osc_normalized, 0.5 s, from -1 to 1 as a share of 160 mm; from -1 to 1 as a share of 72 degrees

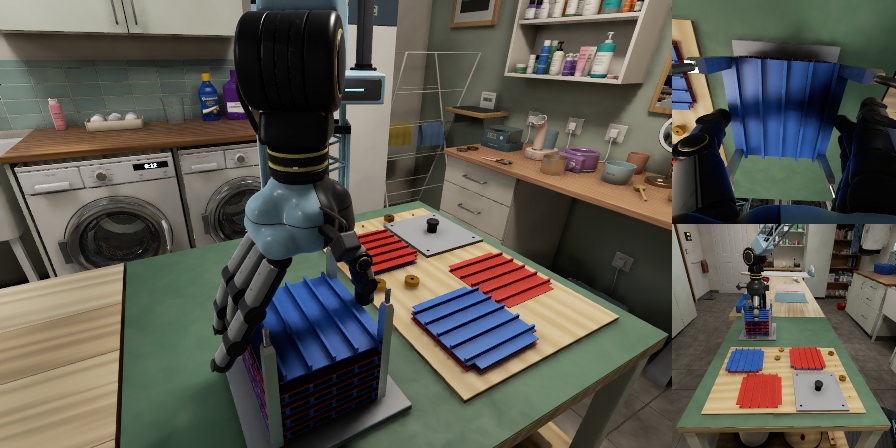R 868 7 126, -1 0 -100, 40 -92 -1, 143, tips 0 -85 176, 30 106 171, 0 81 179, -30 95 176. Base. Camera 1213 17 413, -89 7 -44, 7 100 1

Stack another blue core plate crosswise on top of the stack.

[-0.001, 0.009, -0.083, 0.000, 0.000, 0.000, -0.60, 0.000, 0.000, 0.000, 0.000, 0.000, 0.000, 0.000, -0.009, 0.000, 0.000, 0.000, 0.000, -0.001, 0.000, -0.001]
